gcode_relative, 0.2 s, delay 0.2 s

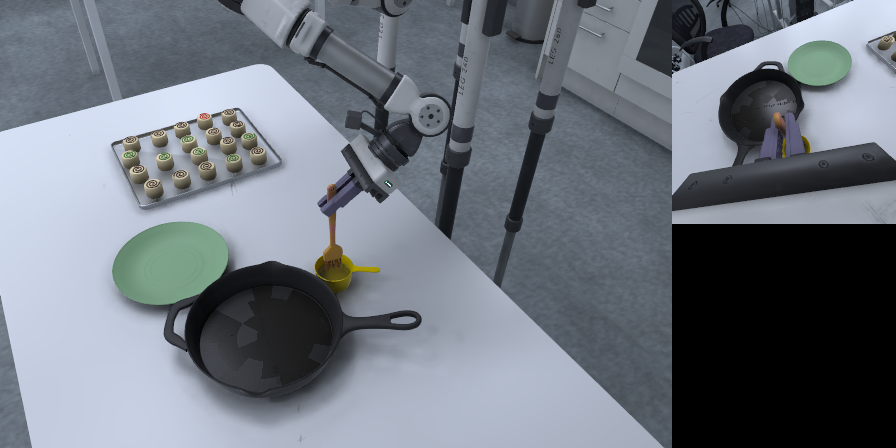R 564 331 944, 75 -15 -64, -19 -98 0, 6. Base. Camera 923 977 1590, -37 -63 -68, -87 50 0

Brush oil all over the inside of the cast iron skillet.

G91 G1 X0.4 Y0.1 Z11.3 A0.2 B0.0 C-0.1 S0.0
